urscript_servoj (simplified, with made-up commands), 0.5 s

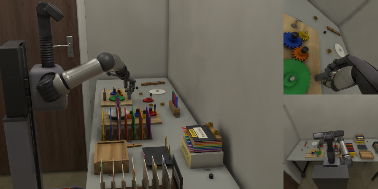R joints 115 -4 67 84 88 43 -128, 470 234 57, 1 0 -100, 72 69 0, 12, tips 13 26 105, 20 52 105, 6 50 105, -8 36 47. Torso joints 600. Base. Camera 274 -1693 655, 13 94 -30, 99 -14 -1
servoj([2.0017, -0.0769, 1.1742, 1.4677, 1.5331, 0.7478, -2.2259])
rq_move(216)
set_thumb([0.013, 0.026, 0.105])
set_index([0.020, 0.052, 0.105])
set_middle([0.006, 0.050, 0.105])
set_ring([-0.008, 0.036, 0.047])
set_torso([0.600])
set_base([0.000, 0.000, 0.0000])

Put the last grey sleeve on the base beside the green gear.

servoj([2.0336, -0.0608, 1.2164, 1.4612, 1.5871, 0.7900, -2.2741])
rq_move(176)
set_thumb([0.013, 0.019, 0.105])
set_index([0.020, 0.059, 0.105])
set_middle([0.006, 0.058, 0.106])
set_ring([-0.008, 0.036, 0.049])
